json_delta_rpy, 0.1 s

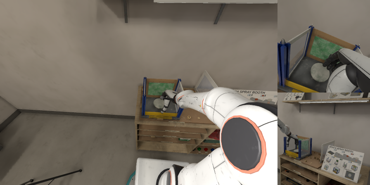R 546 19 200, 8 24 -97, 99 -8 6, 106, tips 21 5 177, 29 133 178, 6 132 178, -17 132 173, -39 130 154. Base. Camera 23 163 821, 72 6 -69, 8 -100 0

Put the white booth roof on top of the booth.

{"arm": {"position": {"x": -0.7, "y": -8.7, "z": 18.1}, "rotation": {"roll": 0.3, "pitch": -0.2, "yaw": -2.5}, "grip": 0.63, "thumb": {"thumb_x": -0.6, "thumb_y": 1.9, "thumb_z": 0.0}, "index": {"index_x": -0.1, "index_y": -2.1, "index_z": 0.0}, "middle": {"middle_x": 0.0, "middle_y": -4.3, "middle_z": 0.0}, "ring": {"ring_x": 0.0, "ring_y": -4.0, "ring_z": 0.0}, "little": {"little_x": 0.3, "little_y": -4.3, "little_z": -0.8}}}
